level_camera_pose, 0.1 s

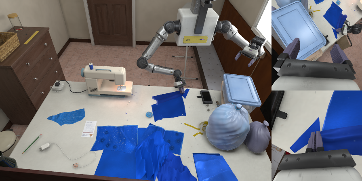R 414 1163 1205, 29 74 -61, -90 0 -43, 2. L 793 794 1148, -58 68 -44, -60 1 80, 94. Base. Camera 1186, 0 69 73, 100 1 0
R604791551529574439410500457002 L698699537442568456440501580094 B500500500

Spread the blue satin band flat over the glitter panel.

R603791551528575440410500457000
